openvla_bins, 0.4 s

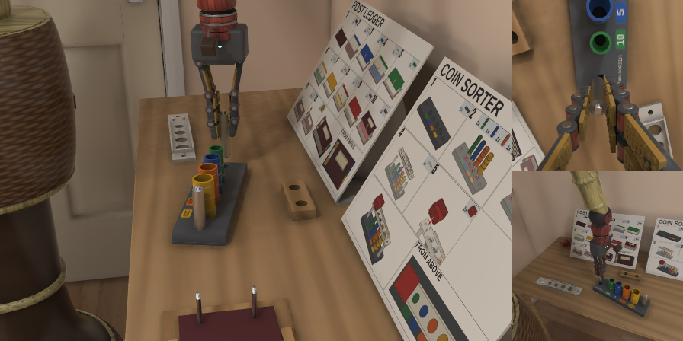R -57 -82 1203, 3 91 42, -99 -2 12, 16. Base. Camera 1302, -3 -90 -43

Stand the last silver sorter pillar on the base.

125 132 132 128 128 128 17 128 128 128
